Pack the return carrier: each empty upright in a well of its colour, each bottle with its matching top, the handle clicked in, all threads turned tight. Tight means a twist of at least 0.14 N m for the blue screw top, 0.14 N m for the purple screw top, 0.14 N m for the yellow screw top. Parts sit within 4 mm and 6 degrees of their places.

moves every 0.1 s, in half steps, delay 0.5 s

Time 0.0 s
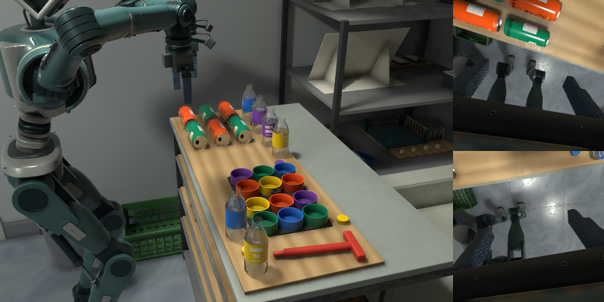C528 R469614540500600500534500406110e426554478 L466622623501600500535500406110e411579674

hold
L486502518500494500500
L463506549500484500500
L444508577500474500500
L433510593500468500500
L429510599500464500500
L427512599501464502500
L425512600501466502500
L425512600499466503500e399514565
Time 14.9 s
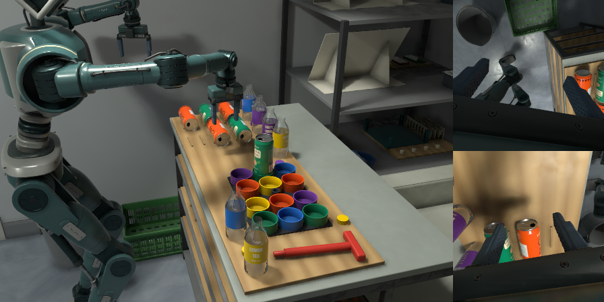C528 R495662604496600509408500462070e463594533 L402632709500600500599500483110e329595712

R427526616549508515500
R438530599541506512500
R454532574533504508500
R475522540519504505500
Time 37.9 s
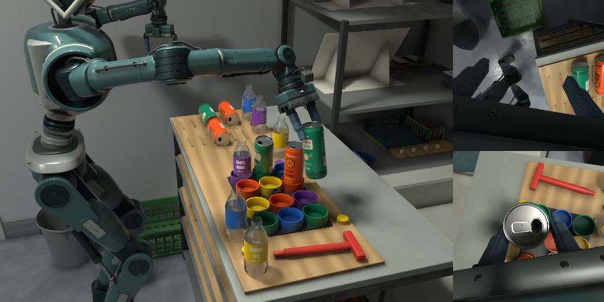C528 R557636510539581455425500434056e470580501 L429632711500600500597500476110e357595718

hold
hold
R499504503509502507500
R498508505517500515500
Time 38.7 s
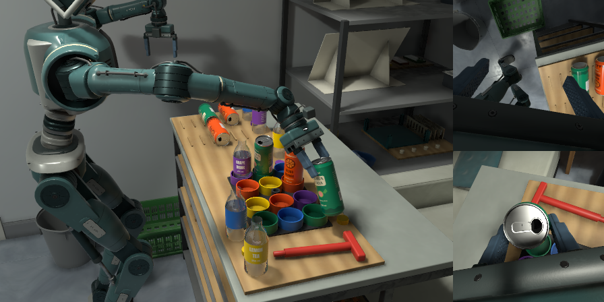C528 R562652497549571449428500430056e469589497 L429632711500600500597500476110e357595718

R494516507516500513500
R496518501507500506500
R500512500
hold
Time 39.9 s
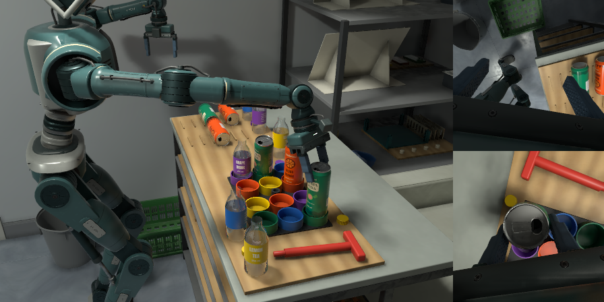C528 R560658500527592473428501431056e472593501 L429632711500600500597500476110e357595718

hold
hold
R500506500500500500511
hold
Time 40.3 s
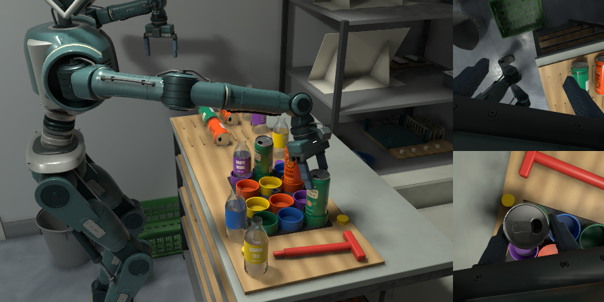C528 R560663500527592473427501431057e472596502 L429632711500600500597500476110e357595718

hold
hold
R501474502502498499500
R500434504
R495410526500494500497
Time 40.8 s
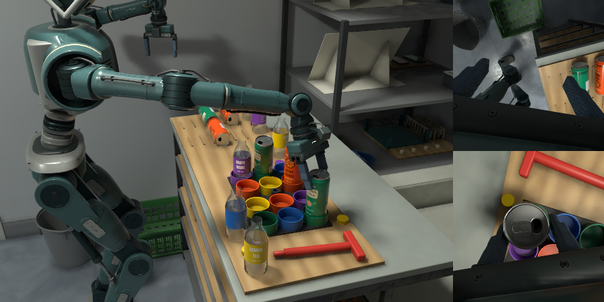C528 R559663500527592473428501431063e472596502 L429632711500600500597500476110e357595718

R488414558497486499496
R482442591495476498497
R477470616495470498500
R475490630497466497497
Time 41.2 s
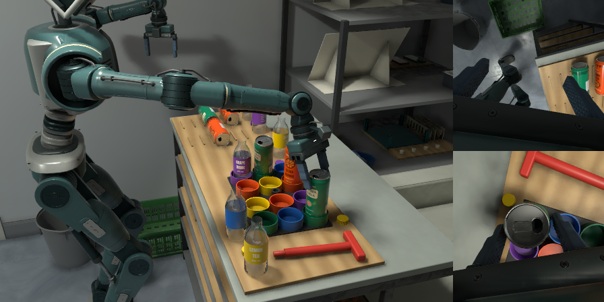C528 R560660500528592474428502431067e472596501 L429632711500600500597500476110e357595718

R476498636498464494500
R475498639498464494497
R474500637498466494500e515486544
R475500639498466494497
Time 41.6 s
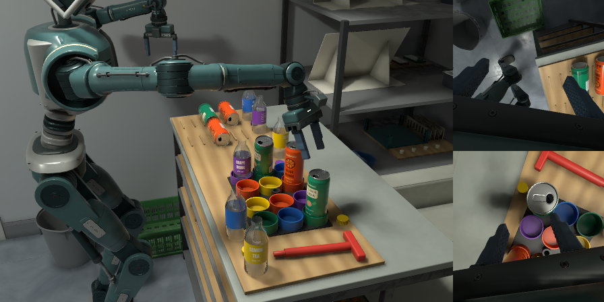C528 R557645514532592475437501422061e470587499 L429632711500600500597500476110e357595718

R475502639498464494500
R474502637498464494497
R474502637498466494500
R472502638500466494497
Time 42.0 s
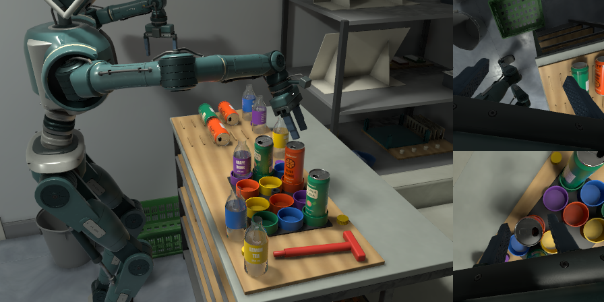C528 R552644542540590483459501409055e472584503 L429632711500600500597500476110e357595718

R472502638500464494500
R472500638500464496497
R475500639500466496500
R475502639502466493500
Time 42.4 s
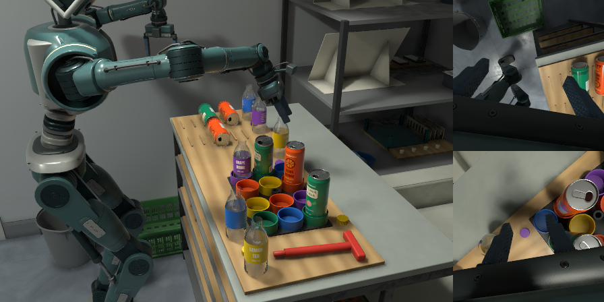C528 R546645571547588492483501401049e475582515 L429632711500600500597500476110e357595718

R473502639502464493500
R470502638502464495500
R470502638502464495500
R473508624502468495500
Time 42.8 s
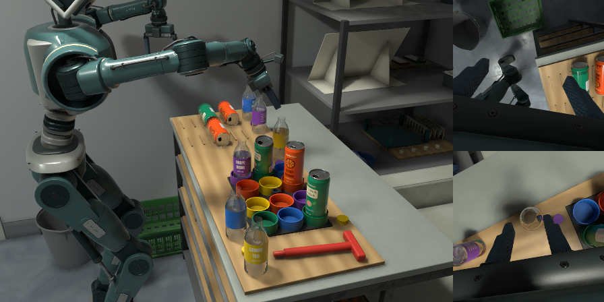C528 R540645600551586504508500400043e477583531 L429632711500600500597500476110e357595718

R479518600502474495500
R485518566503484497500
R495510530
R500502506502498499500
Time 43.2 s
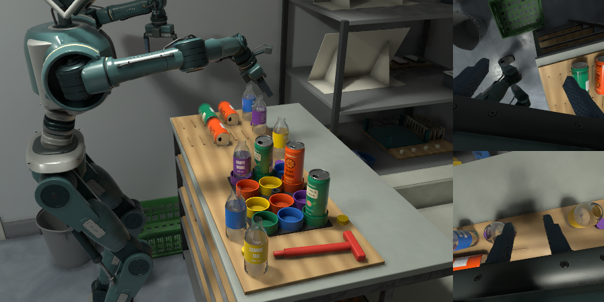C528 R535645630552584518533500406043e475587550 L429632711500600500597500476110e357595718

hold
hold
R499526498
R499550498
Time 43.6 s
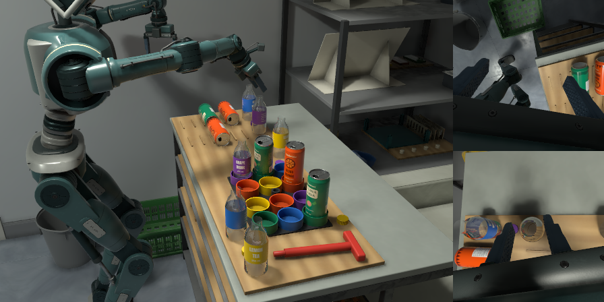C528 R530648648550582528548500412043e470592565 L429632711500600500597500476110e357595718

R499556498
R500540500500500500497
R498522501
R500508500500500500497
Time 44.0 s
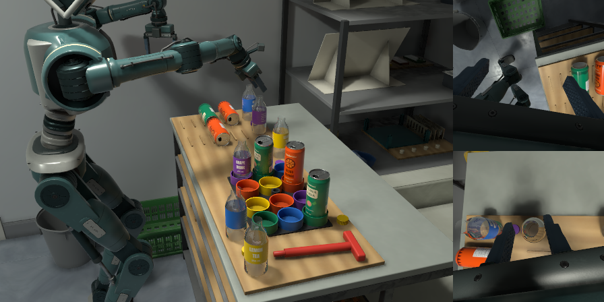C528 R531649648550582528548501412043e470593566 L429632711500600500597500476110e357595718

hold
R500500500500500500497
hold
R500498500500500500497
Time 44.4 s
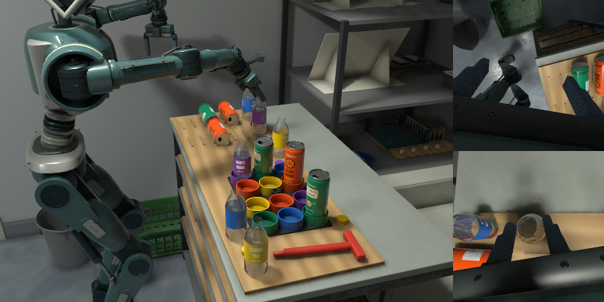C528 R530659648550582528548501412040e470598566 L429632711500600500597500476110e357595718

hold
R500500500500500500497
hold
R500500500500500500497
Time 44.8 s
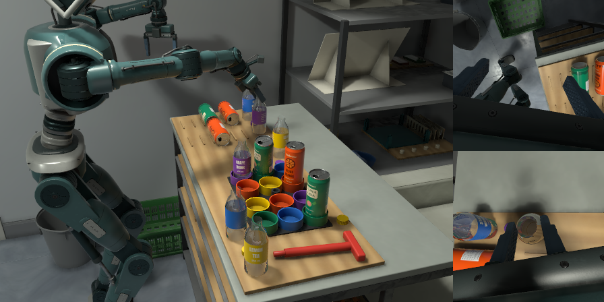C528 R530659648550582528548501412035e470598566 L429632711500600500597500476110e357595718

R500500500
R500500500500500500497
hold
R500500500500500500497
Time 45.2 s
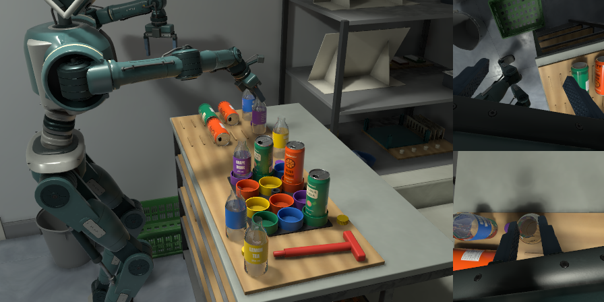C528 R530659648550582528548501412029e470598566 L429632711500600500597500476110e357595718

hold
R501494497500500500497
R505462479500504500500
R509426456500508500500
R515406428500512500500
R518408409500516500500e519428422
R521406400500518500500
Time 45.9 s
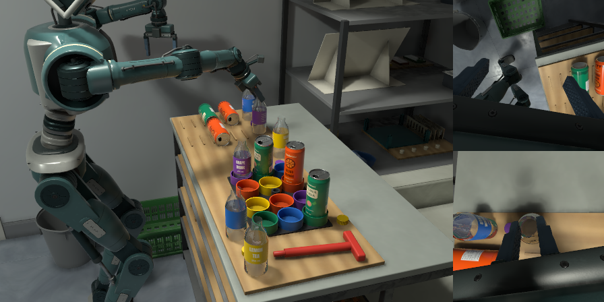C528 R530659648550582528548501412024e470598566 L429632711500600500597500476110e357595718

R520406398498518501500
R520406398498518501500
R521412395500518500500
R522428386500520500500
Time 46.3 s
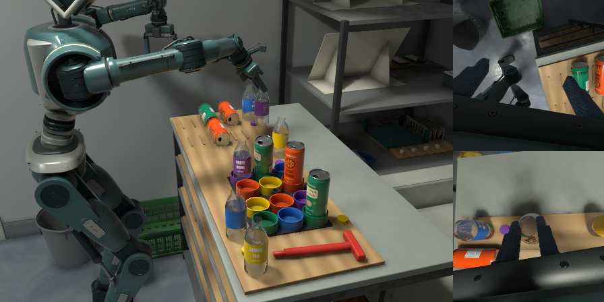C528 R532644637552582525543501409024e473590558 L429632711500600500597500476110e357595718

R525450377500522500500
R528472367498522501500
R528490362498524501500
R527496361500524500500
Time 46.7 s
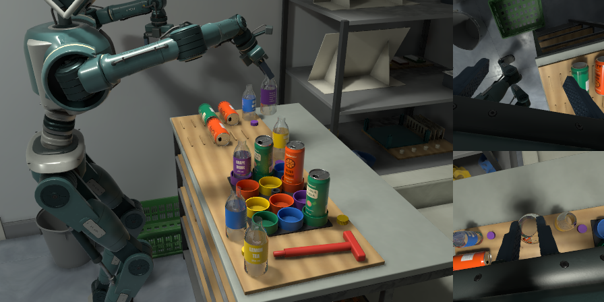C528 R537625616555582518530500405024e475576540 L429632711500600500597500476110e357595718

R528498362500524500500
R530498362500524500500
R528498362500524500500e476504434
R525498361500524500500e476506439
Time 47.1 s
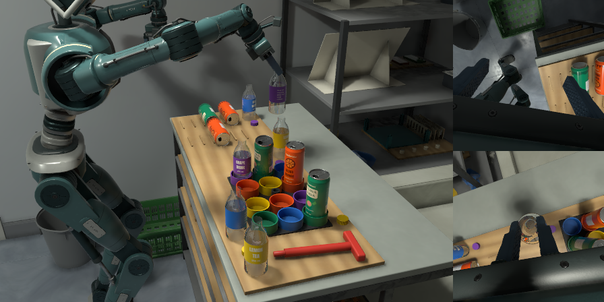C528 R542615590557582509516500401024e473571522 L429632711500600500597500476110e357595718

R526500363500524500500e476510445
R526508363500524500500e479516450
R526516368500524500500e481518458
R521526389498520501500e485518467
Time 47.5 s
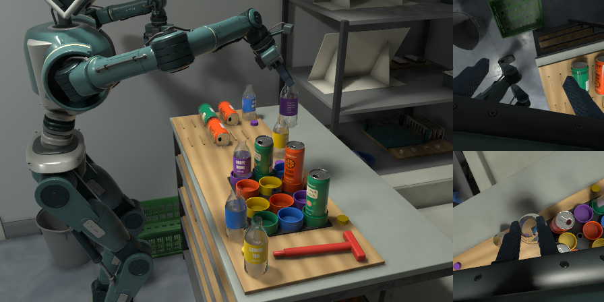C528 R548615561558582499498501400024e469573505 L429632711500600500597500476110e357595718

R517532418498514501500e489516478
R509522456500508500500
hold
R500498500
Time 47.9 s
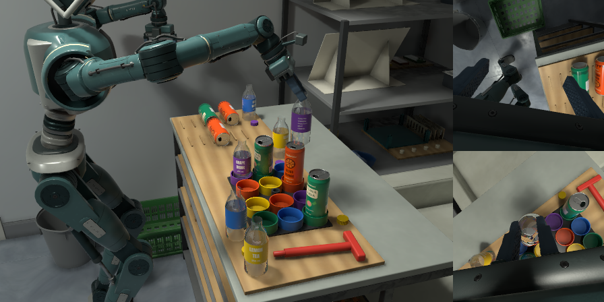C528 R554616532557582489481500402024e464575493 L429632711500600500597500476110e357595718

hold
hold
hold
R500538500
